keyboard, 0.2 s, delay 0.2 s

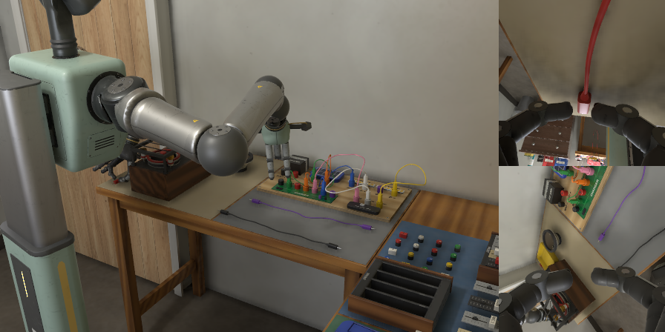R 64 566 1440, 5 71 71, 5 70 -71, 16, tips 0 -18 129, 23 102 130, 0 16 131, -23 102 129. L -523 845 1816, -35 84 -41, 83 8 -56, 16, tips 0 18 129, 23 -103 129, 0 -16 131, -23 -103 129. Base. Camera 849, -1 40 92, 100 3 0

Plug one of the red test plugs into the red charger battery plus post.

R> x1 L> f2
